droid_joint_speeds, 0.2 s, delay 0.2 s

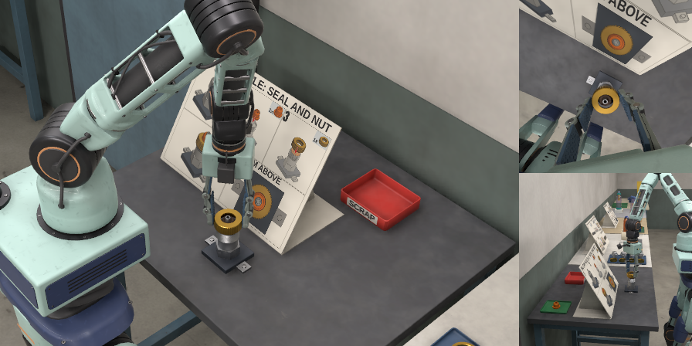R joints 54 40 51 140 -71 32 -167, 334 -42 915, 0 0 -100, 68 -73 0, 57. Torso joints 451. Base. Camera -503 -1013 2111, 52 55 -65, 74 -67 3

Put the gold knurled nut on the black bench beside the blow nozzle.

[0.65, 0.18, 0.32, -0.20, 0.11, 0.38, -0.05, 0.66, -0.002, 0.000, 0.000, 0.00]
